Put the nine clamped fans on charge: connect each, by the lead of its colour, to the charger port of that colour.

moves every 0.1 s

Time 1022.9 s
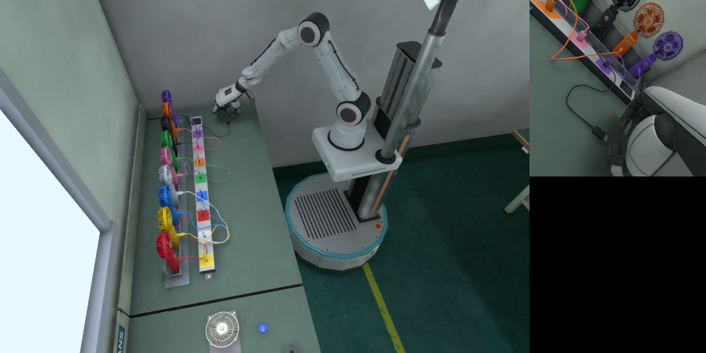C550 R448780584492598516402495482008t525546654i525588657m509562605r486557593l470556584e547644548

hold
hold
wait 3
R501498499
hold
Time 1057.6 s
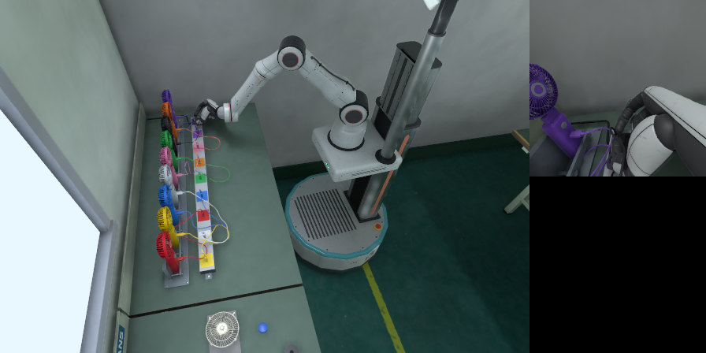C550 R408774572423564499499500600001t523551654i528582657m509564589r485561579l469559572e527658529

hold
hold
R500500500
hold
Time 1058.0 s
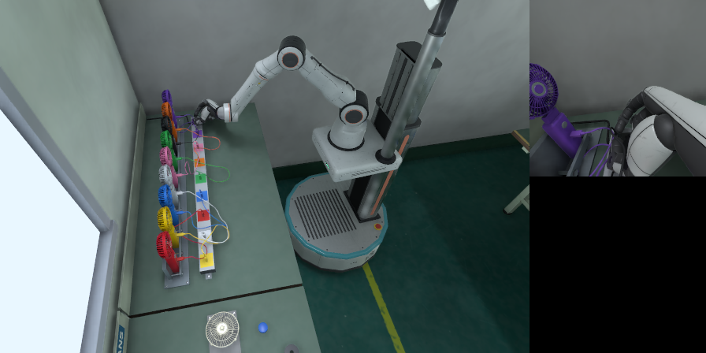C550 R408774572423564499499500600001t523551654i528582657m509564589r485561579l469559572e526658529

R501499501
hold
R502500500
R502500499
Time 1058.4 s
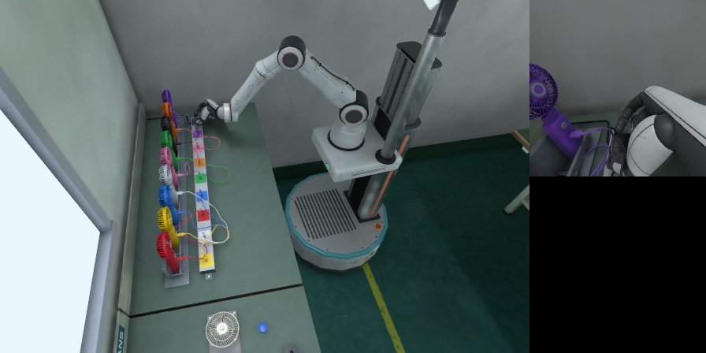C550 R408774572423564499499500600001t523551654i528582657m509564589r485561579l469559572e526658529

hold
R501500499
R500500499
hold
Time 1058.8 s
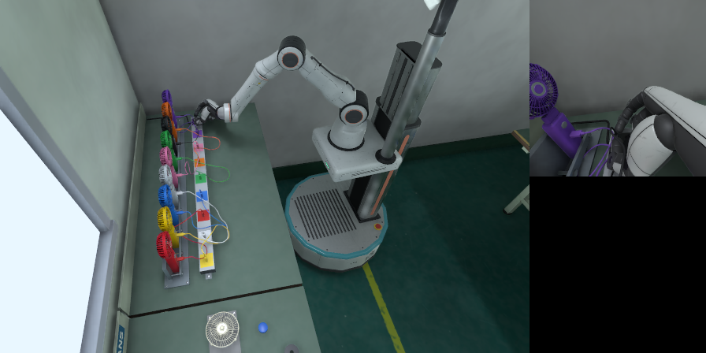C550 R408774572423564500499499600001t523551654i528582657m509564589r485561579l469559572e526658529

R501501500
R501502500
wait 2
R501500500
R501499500
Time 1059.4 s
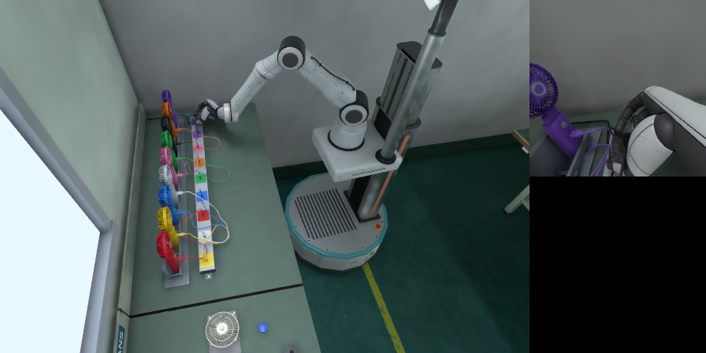C550 R408774572423564500499499600001t523551654i528582657m509564589r485561579l469559572e526658529

R501498500
hold
R500499499
hold
hold
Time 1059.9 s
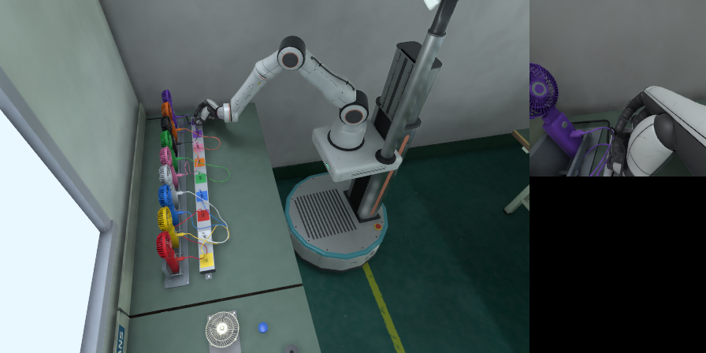C550 R408774571423564499499500600001t523551654i528582657m509564589r485561579l469559572e526658529

R501499499
hold
R502499499
hold
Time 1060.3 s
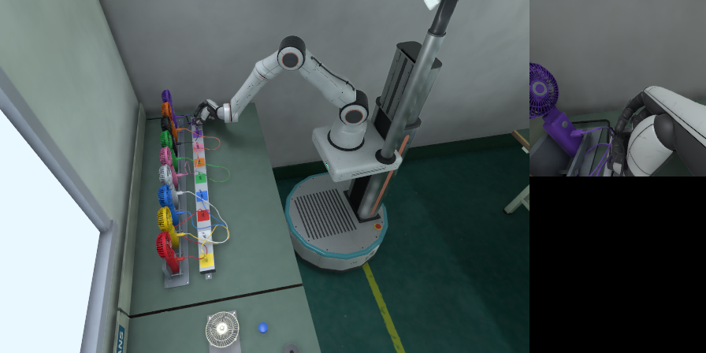C550 R408774571423564499499500600001t523551654i528582657m509564589r485561579l469559572e527658529

R501500499
R500500500
R500501500
hold
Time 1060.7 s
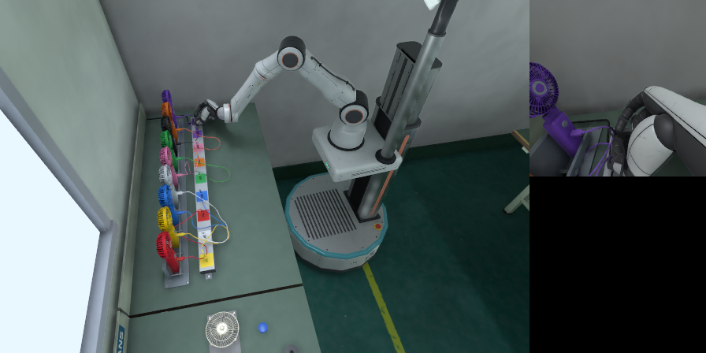C550 R408774571423564499499500600001t523551654i528582657m509564589r485561579l469559572e526658529

R501501500
hold
R501501500
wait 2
R501502500t504521490i502479488
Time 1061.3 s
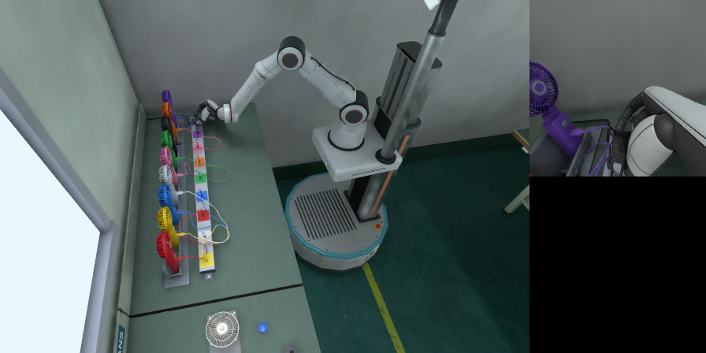C550 R408774571423564499499499600001t523551654i528582657m509564589r485561579l469559572e526658529

Rt504522489i502479487
R502503500
R502504500
R502505500
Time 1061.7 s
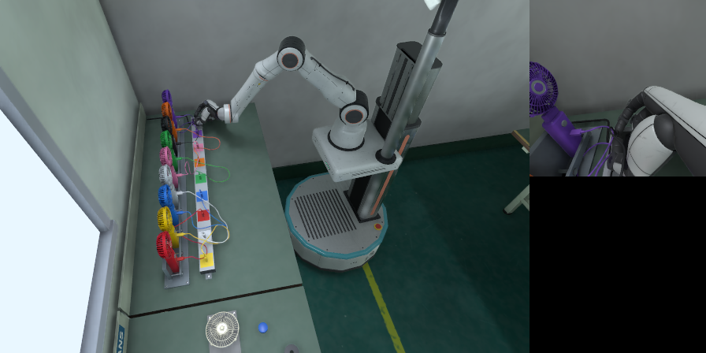C550 R408775571423564500499499600001t523551654i528582657m509564589r485561579l469559572e526658529

R502506500
R501506500
R501507500
hold
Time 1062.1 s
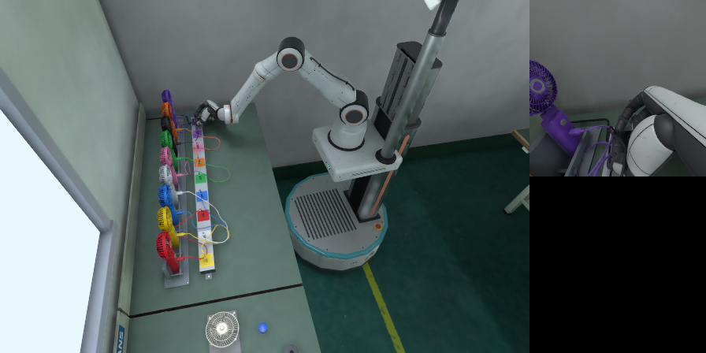C550 R408775571423564500499499600001t523551654i528582657m509564589r485561579l469559572e526659529

hold
hold
hold
hold
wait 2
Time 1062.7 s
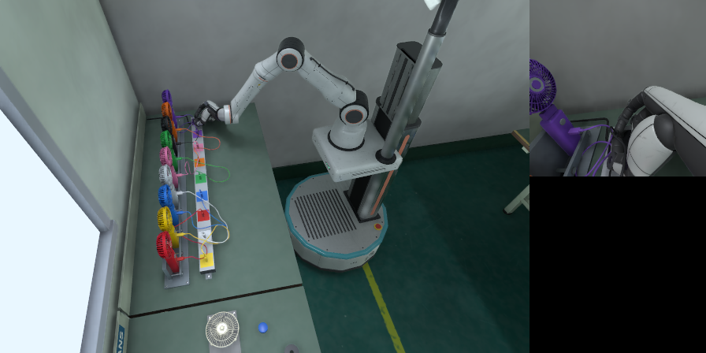C550 R408776571423564500499499600001t523551654i528582657m509564589r485561579l469559572e525659529

hold
R501500500t504521490i502479488
R502497500t503513494i501486492m500498505r500499502l501498503
R501496500t502501498i499498497m500497511r500498505l501497508
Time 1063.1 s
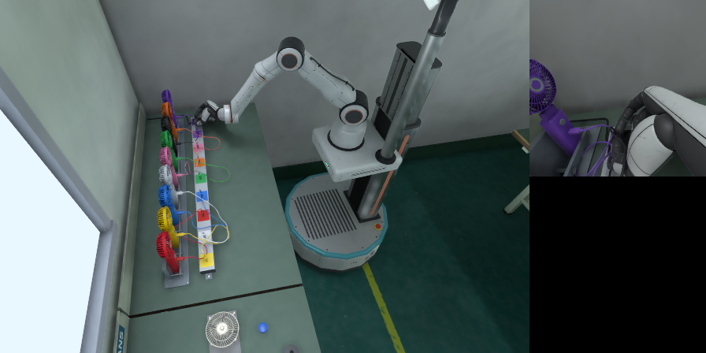C550 R408776571423564499499500600000t523551654i527582657m509564590r485560580l469559573e526659529

R501495500t501495500i498505499m500500511r500499509l502496509
R501492500500498501500t501494501i498507500m500500509r500498507l501498509
R500488500500496502500t501494501i498506500m500500507r500499503
R500488501500495502500t501497500i499502500r500500503
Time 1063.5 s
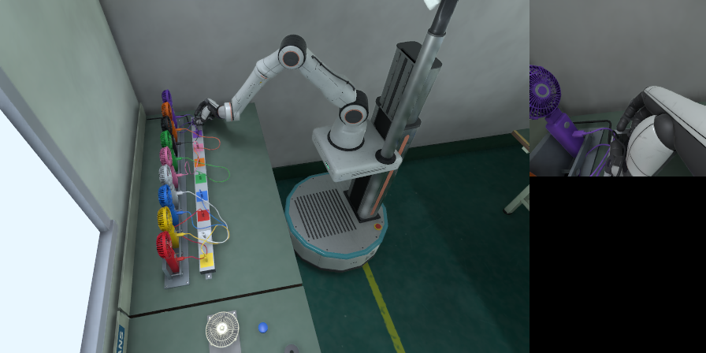C550 R408772571422563496495500600010t524545655i525589656m509562604r486558589l469555584e527657530

R500490501500495501500t501500500r500500503
R500493501t500501500i500499500
Rr500500503
Rr500499502
Rt500503500i500497500
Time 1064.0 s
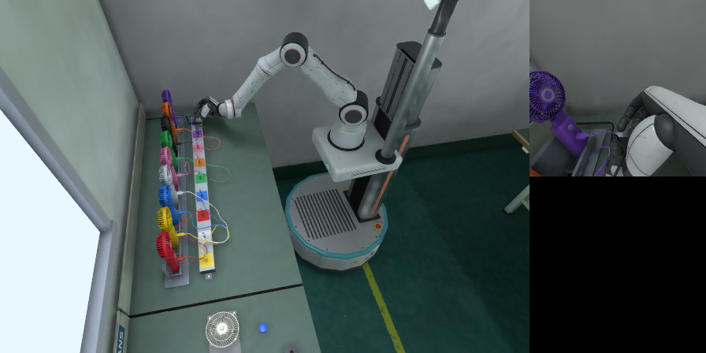C550 R407770571422563494491500600009t524545655i525589656m509562606r486558593l470555584e529655531

Rt500504500i501495500
Rt500504500
Rt500503500i501495500
Rt500503500i500495500
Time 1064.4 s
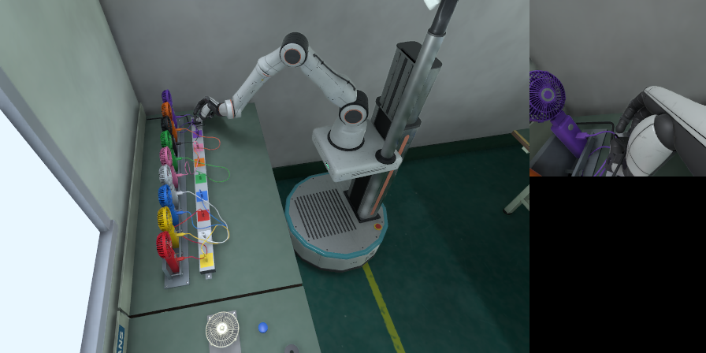C550 R407770571422563494491500600002t525549655i526584657m509562606r486557593l470555584e529655531

Ri500495500
Rt500503500i500495500
Rt500504500i501495500
Rt500504500i501495500
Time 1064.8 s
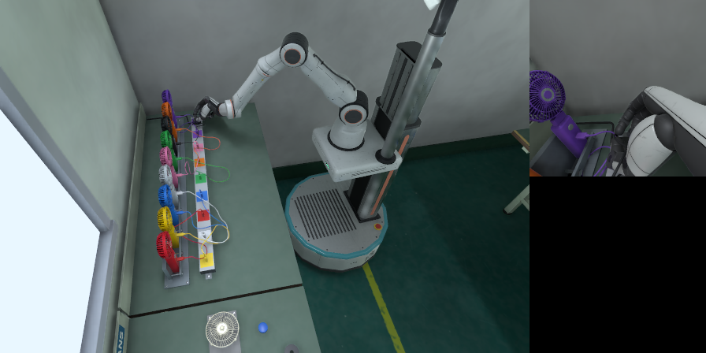C550 R407770571422563494491500600000t525553655i526578657m509562606r486557593l470555584e529655531

Rt500504500i501495500
Rt500504500i501495499
R501500499t500505499i501495498
R501501499t500502499i500498499
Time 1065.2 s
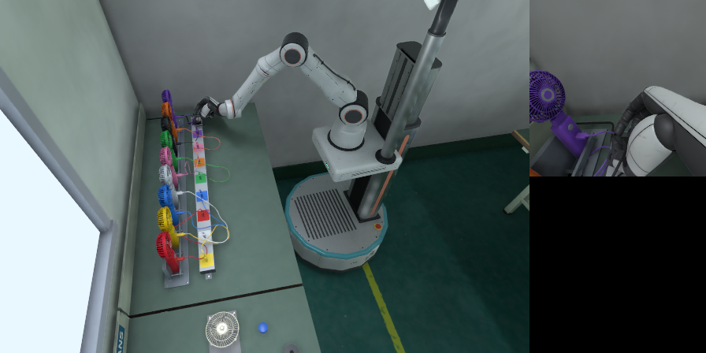C550 R407770571422563494492500600000t525555656i527575658m509562606r486557593l470555584e529655531

R501502500t500505497i500495497m500500498r500500499l501501499
R501503500i501494497m500500496r500501497l501501498
R501504500t500506497i501494497m500500496r500500496l501501497
R501505500i501494497m500500496r500500496l500501497
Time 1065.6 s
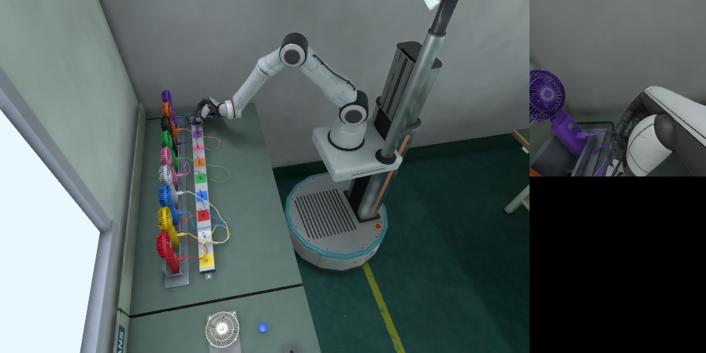C550 R407771571422563494491499600000t525555655i527574657m509562602r486558591l470556582e528656531

R501505500t500507497i501493497m500500497r500501497l500500497
R502506500m500500497l500500498
R502507500t500508497i501493497r500501498
Rt500508496i501492496
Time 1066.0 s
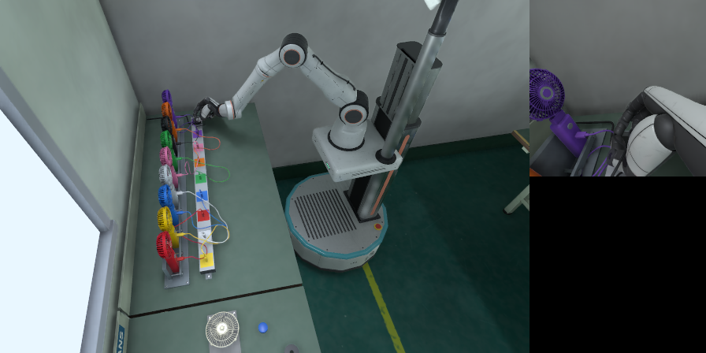C550 R407771572422562494491499600000t526556654i527574656m509562599r486558588l470556579e528656531

R502508499t500509496m500500499
R502510499
R502511499t500510496i502491496m500500499r500500499l501501499
R502511499
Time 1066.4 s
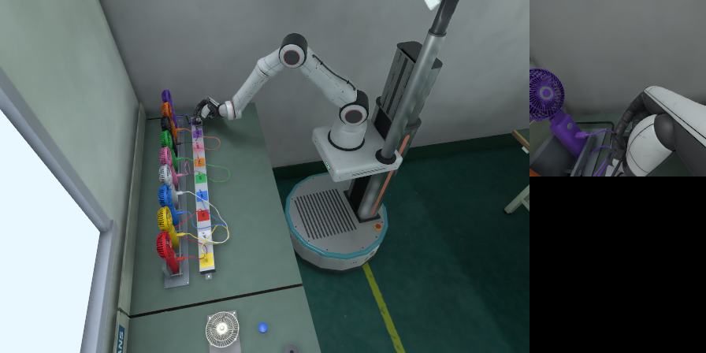C550 R407771572422562494491499600000t526556654i527573656m509562598r486558587l470557579e528656531

Rt500511495i501490495m500500499r500500498
hold
R502511498t500512495i501489494m500501498l500500499
hold
Ri502488495r500501499
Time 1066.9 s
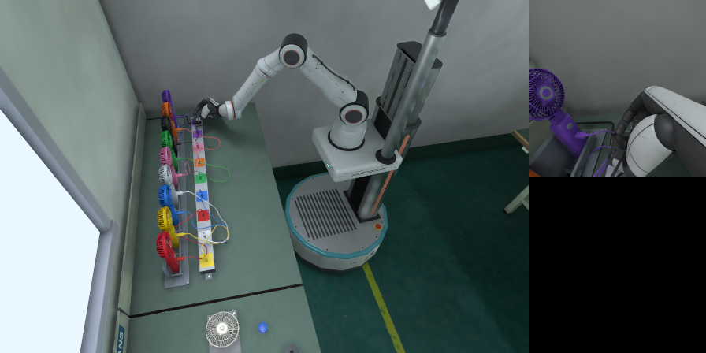C550 R407771572422562494491499600000t526556653i527573655m510563596r486558585l469557577e528657531

R503508498t500507497i501494497m499499502r500500501l501500501
R503506498t499496500i499506500m499498505r500499506l501498504
R502505498499500500500t498489502i498514501m499499507r500499507l501498505
Rt499488502i498515501m500500507r500499507l501498504
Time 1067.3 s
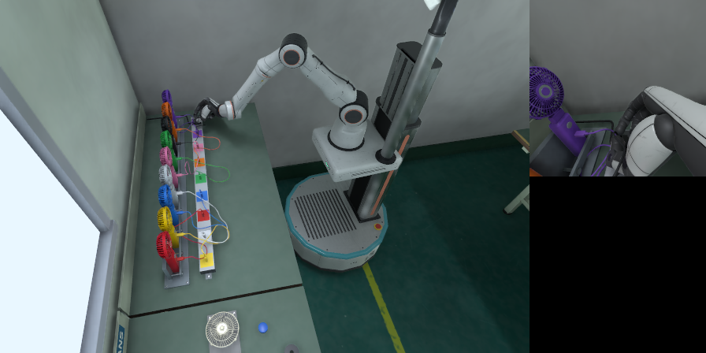C550 R407772571422563493491500600000t525551654i526581655m509561602r486557591l470555582e528656531

R503502500t498488502i498513502m500500503r500500503l500500503
R504501500t499495500i498511503m500500503r500500502l500500502
R506500501t500499500
R508495501t500502500i500499500l500500501
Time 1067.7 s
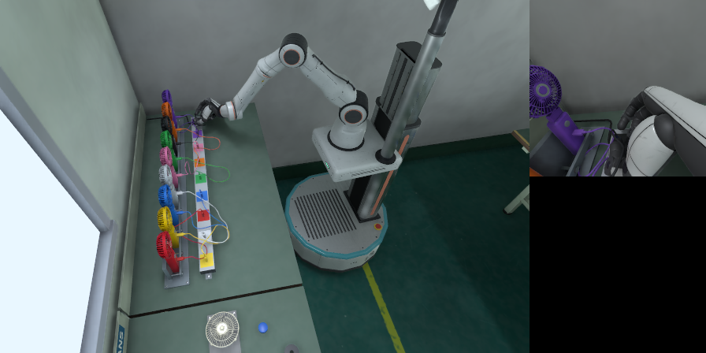C550 R409772571422563493491500600013t524543655i524593657m509561605r486557594l470555584e528656531

R512492501i500496500
R515489501
R519486501
R523483502
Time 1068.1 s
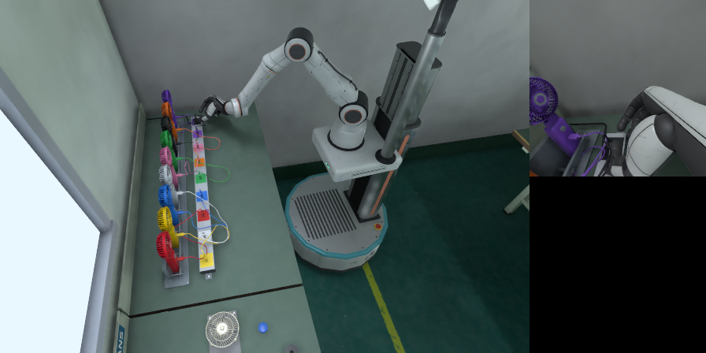C550 R416767572422562493491500600010t524545655i525590657m509561605r486557594l470555584e533651531

R527482502
R527482502
R517488501
R506496500
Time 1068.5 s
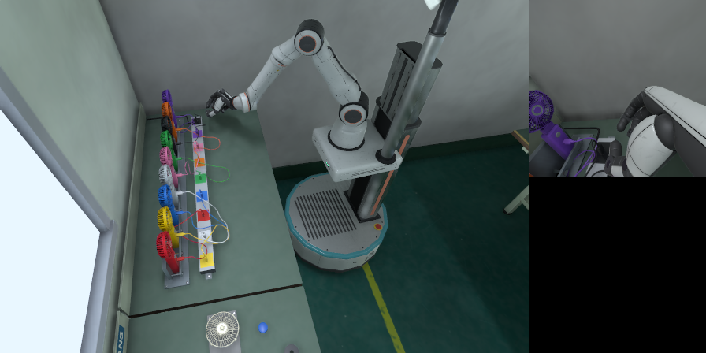C550 R425761573422562493491500600010t524545655i525590657m509561605r486557594l470555584e542643531

hold
hold
R510494495501498499500t500496500i500503499
R519489490502495498500t499491500i499508499
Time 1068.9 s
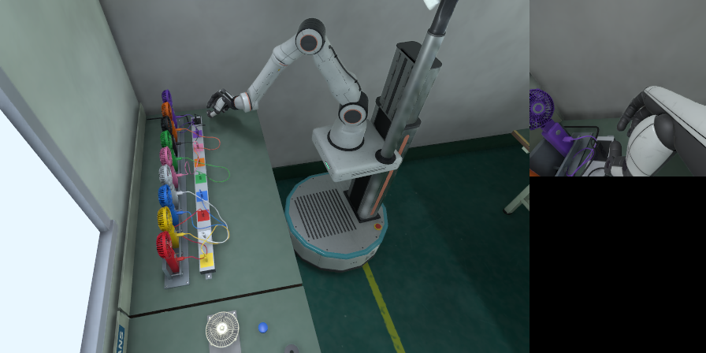C550 R427760571423563492489499599012t524543655i525591657m509561605r486557594l470555584e543642530

R520487490503489497500
R516490492504485496500
R514492493504483495500t500498500
R512493492504483495500
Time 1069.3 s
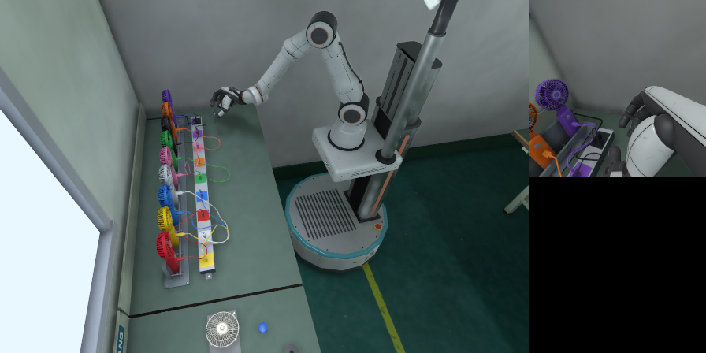C550 R434757567430569480467494594023t523536655i524598656m509561606r486557594l470555584e552637531

R511493492504484495500
R510494492504485495500
R510494493504486496500
R510495493503486496500
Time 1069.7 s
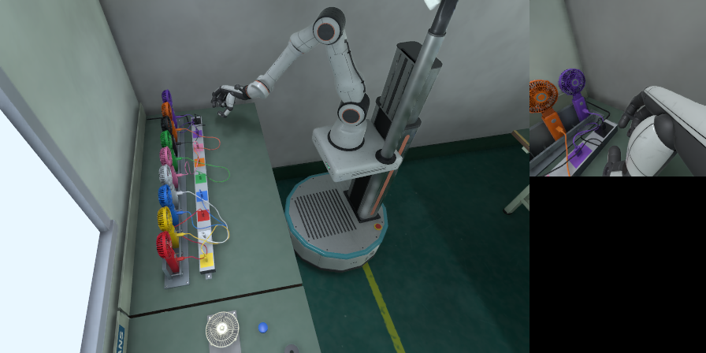C550 R439755563439574472449491586023t523536655i524598656m509561606r486557594l470555584e559634532

R509495493503487496500
R507495493503487496500
R507495493503488496500
R507496493503488496500
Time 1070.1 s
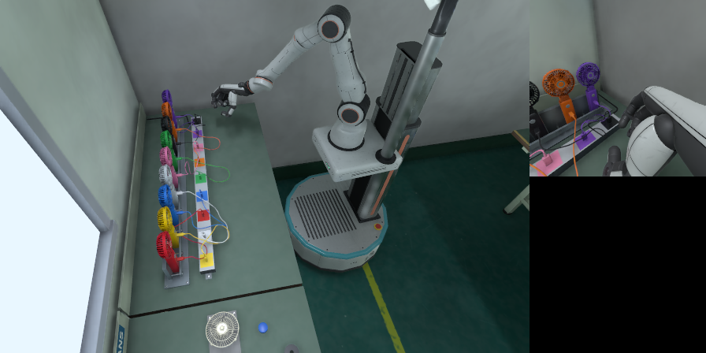C550 R443753560452580464432491573023t523536655i524598656m509561606r486557594l470555584e563632533

R507496492503488497500
R507496492503488497500
R507496491503488496500
R507496491503487496500
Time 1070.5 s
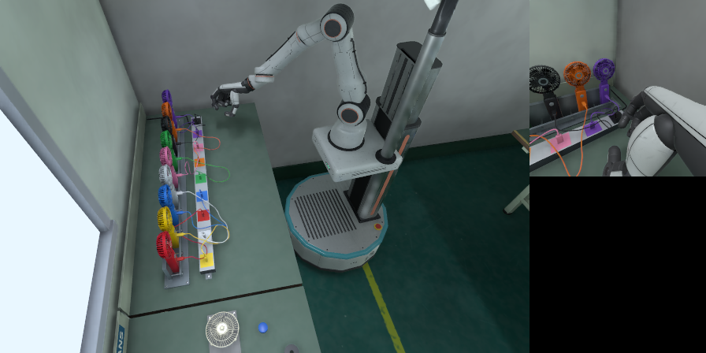C550 R446752556463584461419492559023t523536655i524598656m509561606r486557594l470555584e565631533

R507496491504486496500
R508497490504485495500
R508496488504484495500
R508496488504484495500
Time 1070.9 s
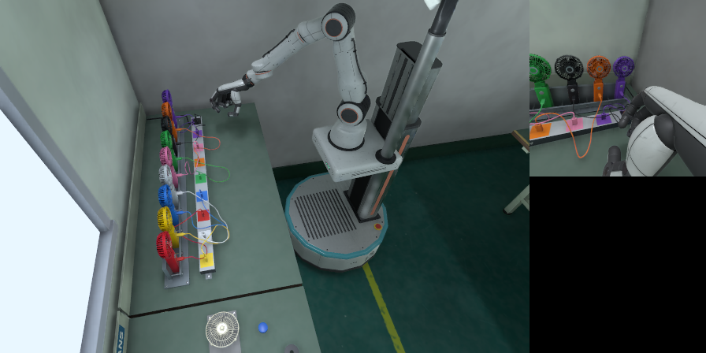C550 R450751552476588459409494541023t523536655i524598656m509561606r486557594l470555584e567631533

R509496487505483495500
R509496486505483495500
R511496483504485495500
R513496480503489496500
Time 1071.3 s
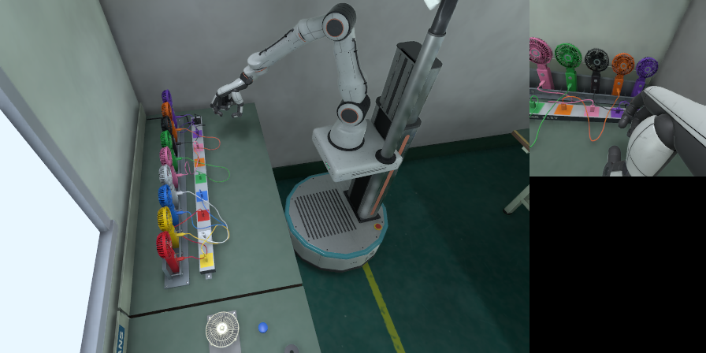C550 R455750546492592462402499518023t523536655i524598656m509561606r486557594l470555584e567630532

R512496480501494498500
R511496482
R507497489
hold
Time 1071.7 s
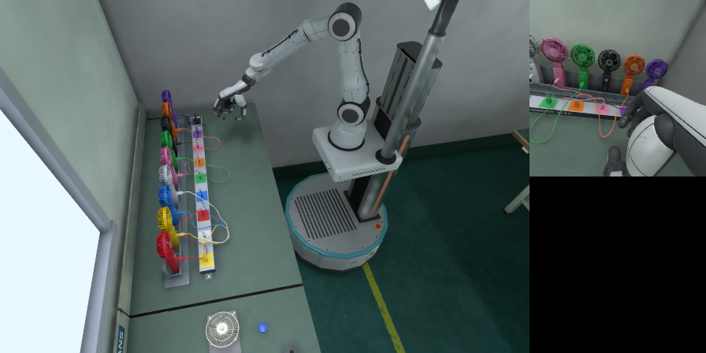C550 R459748539495593463401500513023t523536655i524598656m509561606r486557594l470555584e571629529

hold
hold
hold
hold
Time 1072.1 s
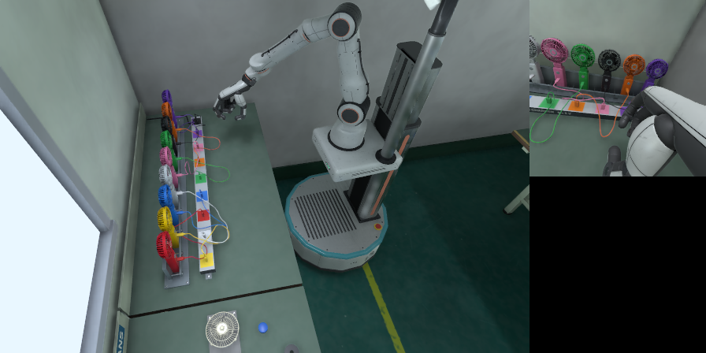C550 R459748539496593463401500513023t523536655i524598656m509561606r486557594l470555584e571629529

hold
hold
hold
hold
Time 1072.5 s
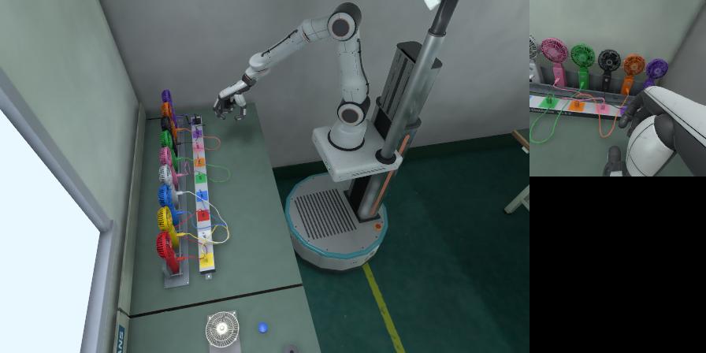C550 R459748539496593463401500513023t523536655i524598656m509561606r486557594l470555584e571629529

hold
hold
hold
hold
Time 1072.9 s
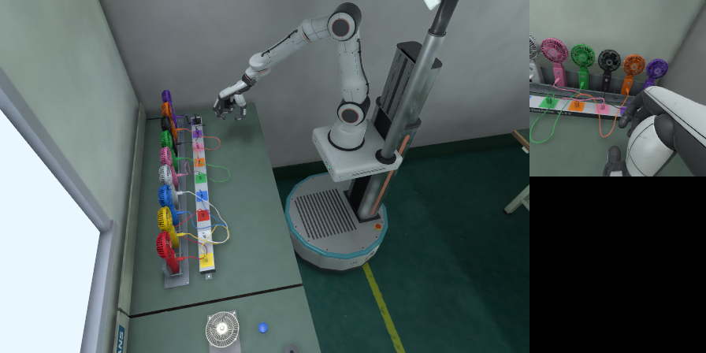C550 R459748539496593463401500513023t523536655i524598656m509561606r486557594l470555584e571629529

done
